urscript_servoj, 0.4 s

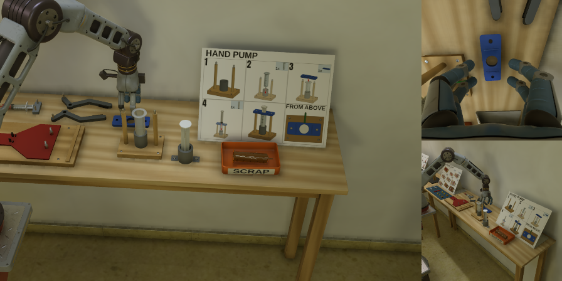R joints 33 43 90 0 47 -32, 812 -343 70, 0 0 -100, 100 -1 0, 59, tips 18 -38 146, 18 38 146, -18 38 146, -18 -38 147. Torso joints 384. Base. Camera -587 -608 1228, 73 0 -68, 3 -100 4
servoj([0.5813, 0.7507, 1.5639, -0.0015, 0.8231, -0.5661])
rq_move(135)
set_thumb([0.018, -0.038, 0.146])
set_index([0.018, 0.038, 0.146])
set_middle([-0.018, 0.038, 0.146])
set_ring([-0.018, -0.038, 0.147])
set_torso([0.384])
set_base([0.000, 0.000, 0.0000])

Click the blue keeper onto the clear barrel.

servoj([0.5815, 0.7621, 1.5692, -0.0014, 0.8046, -0.5707])
rq_move(150)
set_thumb([0.018, -0.033, 0.146])
set_index([0.018, 0.031, 0.146])
set_middle([-0.018, 0.031, 0.146])
set_ring([-0.018, -0.031, 0.146])
